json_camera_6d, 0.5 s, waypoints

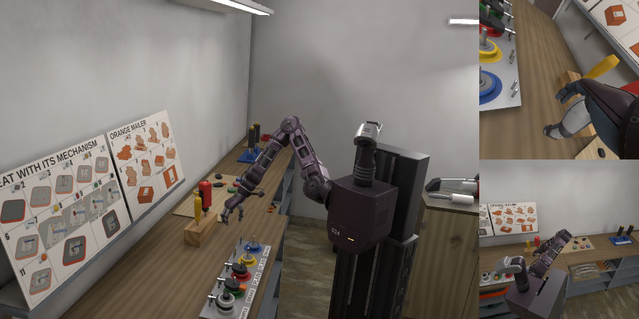R -27 255 1552, -5 95 31, -87 11 -48, 52, tips 12 7 104, 20 72 105, 5 72 105, -8 34 55, -18 33 50. Base. Camera 817, 4 -95 -32
{"arm": {"position": [-0.027, 0.255, 1.552], "rotation": [0.489, 0.292, -0.822, -0.871, 0.113, -0.479], "gripper": 0.052, "thumb": [0.012, 0.007, 0.104], "index": [0.020, 0.072, 0.105], "middle": [0.005, 0.072, 0.105], "ring": [-0.008, 0.034, 0.055], "little": [-0.018, 0.033, 0.050]}, "base": [0.000, 0.000, 0.000]}

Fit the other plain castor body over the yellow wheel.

{"arm": {"position": [-0.049, 0.221, 1.672], "rotation": [0.263, 0.323, -0.909, -0.964, 0.040, -0.264], "gripper": 0.052, "thumb": [0.012, 0.007, 0.104], "index": [0.020, 0.072, 0.105], "middle": [0.005, 0.072, 0.105], "ring": [-0.008, 0.034, 0.055], "little": [-0.018, 0.033, 0.050]}, "base": [0.000, 0.000, 0.000]}
